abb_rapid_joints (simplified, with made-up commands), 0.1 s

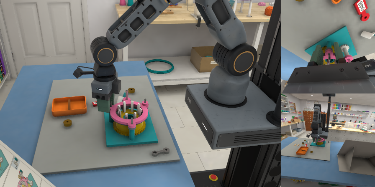R joints -8 28 104 0 48 31, 510 60 86, 0 0 -100, -39 -92 0, 33. Torso joints 510. Base. Camera 529 799 573, -15 -84 -52, -99 16 3
MoveAbsJ [-7.6,28.3,103.7,-0.2,48.0,30.5], v10, fine, tool0;
g_MoveTo 33.3;
Set_torso [509.7];
Set_base [0.0,0.0,0.0];

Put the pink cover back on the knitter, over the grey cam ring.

! wait
